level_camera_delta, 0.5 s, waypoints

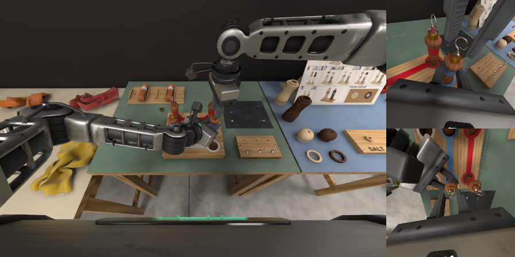R 80 318 300, 0 100 0, -19 0 98, 26. L 80 397 301, 62 47 63, 71 0 -70, 27. Base. Head 0 55. Camera 486, 0 82 57, 100 0 0

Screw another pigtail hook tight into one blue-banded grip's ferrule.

R501500500498362498500 L501500500500500500473 B500500500
